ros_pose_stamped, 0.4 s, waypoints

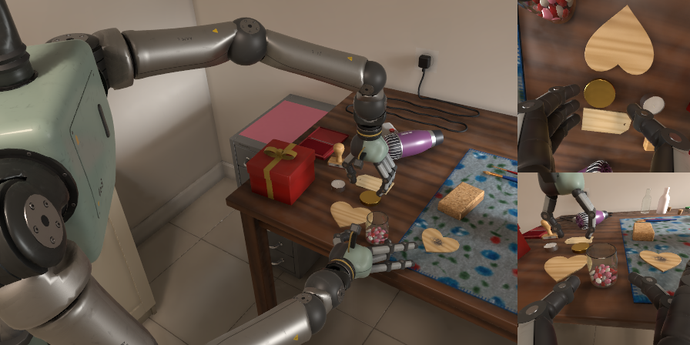R 614 138 48, 61 75 -25, 78 -63 1, 65, tips 0 -42 145, 23 102 129, 0 41 147, -23 102 129. L 668 329 59, 0 1 -100, -79 61 1, 63, tips 0 41 145, 23 -39 146, 0 -40 147, -23 -39 147. Camera 356 -686 879, 3 81 -59, 99 -11 -11
right_pose: {position: {x: 0.6145, y: 0.1379, z: 0.0479}, orientation: {x: -0.712, y: -0.344, z: -0.553, w: 0.263}}
right_gripper: {position: 0.0648}
right_thumb: {thumb_x: 0.0000, thumb_y: -0.0420, thumb_z: 0.1453}
right_index: {index_x: 0.0230, index_y: 0.1025, index_z: 0.1294}
right_middle: {middle_x: 0.0000, middle_y: 0.0405, middle_z: 0.1468}
right_ring: {ring_x: -0.0230, ring_y: 0.1025, ring_z: 0.1294}
left_pose: {position: {x: 0.6678, y: 0.3286, z: 0.0590}, orientation: {x: -0.441, y: 0.898, z: 0.005, w: 0.002}}
left_gripper: {position: 0.0630}
left_thumb: {thumb_x: 0.0000, thumb_y: 0.0407, thumb_z: 0.1451}
left_index: {index_x: 0.0230, index_y: -0.0389, index_z: 0.1461}
left_middle: {middle_x: 0.0000, middle_y: -0.0400, middle_z: 0.1465}
left_ring: {ring_x: -0.0230, ring_y: -0.0394, ring_z: 0.1467}

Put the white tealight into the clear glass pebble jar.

right_pose: {position: {x: 0.5831, y: 0.1007, z: 0.0851}, orientation: {x: -0.711, y: -0.344, z: -0.553, w: 0.264}}
right_gripper: {position: 0.0646}
right_thumb: {thumb_x: 0.0000, thumb_y: -0.0419, thumb_z: 0.1454}
right_index: {index_x: 0.0230, index_y: 0.1026, index_z: 0.1294}
right_middle: {middle_x: 0.0000, middle_y: 0.0404, middle_z: 0.1469}
right_ring: {ring_x: -0.0230, ring_y: 0.1026, ring_z: 0.1294}
left_pose: {position: {x: 0.6523, y: 0.3437, z: 0.1125}, orientation: {x: -0.531, y: 0.847, z: 0.016, w: 0.004}}
left_thumb: {thumb_x: 0.0000, thumb_y: 0.0410, thumb_z: 0.1455}
left_index: {index_x: 0.0230, index_y: -0.0387, index_z: 0.1461}
left_middle: {middle_x: 0.0000, middle_y: -0.0396, middle_z: 0.1465}
left_ring: {ring_x: -0.0230, ring_y: -0.0390, ring_z: 0.1467}
